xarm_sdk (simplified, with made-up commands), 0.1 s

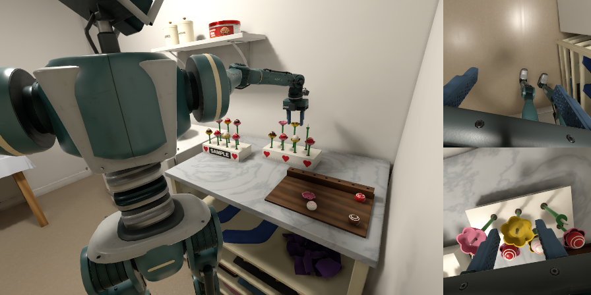R 296 -750 198, 6 -11 -99, -89 -46 0, 53. L 473 317 269, 0 0 -100, 0 -100 0, 110. Base. Camera -513 -33 508, 87 -32 -38, -38 -92 -8
right.set_servo_cartesian([296.5, -750.1, 198.1, -179.9, -7.0, -62.7])
right.set_gripper_position(411)
left.set_servo_cartesian([473.4, 317.0, 269.2, 180.0, 0.0, 0.1])
left.set_gripper_position(850)
base.move(0.0, 0.0, 0.0)

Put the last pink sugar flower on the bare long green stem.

right.set_servo_cartesian([293.0, -747.3, 219.1, -179.9, -7.0, -62.2])
right.set_gripper_position(434)
left.set_servo_cartesian([473.3, 317.1, 269.0, 180.0, 0.0, 0.1])
base.move(0.0, -0.1, 0.0)
